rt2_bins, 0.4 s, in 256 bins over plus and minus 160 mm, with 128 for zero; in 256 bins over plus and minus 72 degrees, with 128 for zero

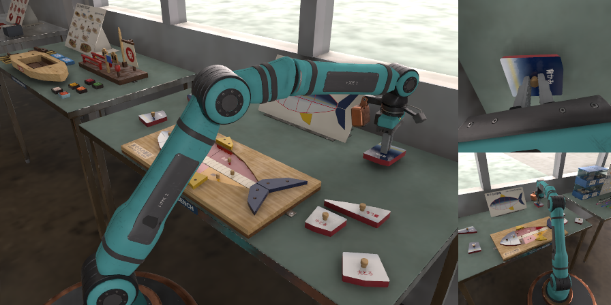R 794 -514 51, 0 0 -100, -100 8 0, 15. Base. Camera -371 -709 663, 72 49 -49, 55 -83 -3

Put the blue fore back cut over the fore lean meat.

0 109 164 157 128 128 99 255 128 128 128
